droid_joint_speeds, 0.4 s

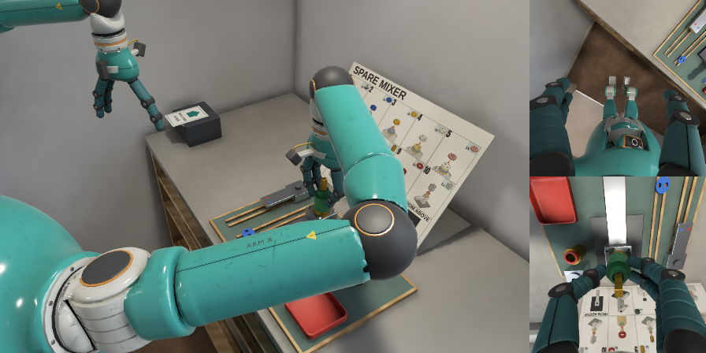R joints 112 90 -68 98 104 -98 -20, 507 -355 161, 0 0 -100, 55 83 0, 27, tips 0 -23 145, 12 21 147, -12 21 147. L joints 150 55 -84 96 -55 96 -15, 436 49 281, 0 0 -100, 0 -100 0, 126, tips 0 75 145, 12 -74 147, -12 -74 147. Torso joints 369. Base. Camera -107 -548 714, 69 37 -62, 45 -89 -3

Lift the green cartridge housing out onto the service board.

[0.04, -0.01, 0.03, -0.03, 0.02, -0.06, 0.00, 0.90, 0.000, -0.004, 0.002, 0.000, 0.000, 0.001, 0.000, 0.001, 0.000, 0.00, 0.00, 0.00, 0.00, 0.00, 0.00, 0.00, 0.00, 0.000, 0.000, 0.000, 0.000, 0.000, 0.000, 0.000, 0.000, 0.000, 0.000, 0.000, 0.000, 0.000]
